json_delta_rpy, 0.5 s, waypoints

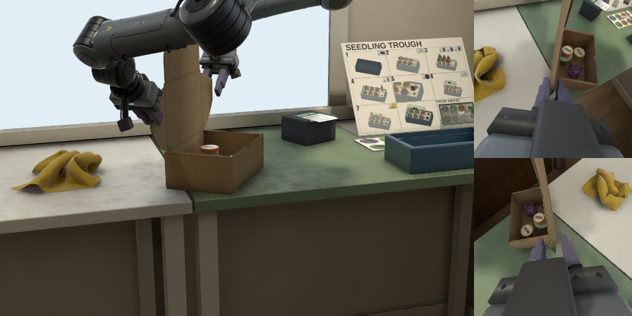R 406 -186 187, 2 77 -64, 100 -2 0, 34. L 413 164 185, -2 -77 -64, -100 3 0, 16. Base. Camera -260 1592 521, 31 -91 -27, -95 -31 -2

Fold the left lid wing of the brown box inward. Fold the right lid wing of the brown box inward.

{"right": {"position": {"x": 1.0, "y": 2.1, "z": -2.4}, "rotation": {"roll": -0.1, "pitch": -0.1, "yaw": -0.1}, "grip": 0.00}, "left": {"position": {"x": 0.3, "y": 0.4, "z": -0.6}, "rotation": {"roll": 0.0, "pitch": -0.1, "yaw": 0.2}, "grip": 0.00}, "base": {"forward": -0.1, "left": 0.0, "turn_left": 0.0}}
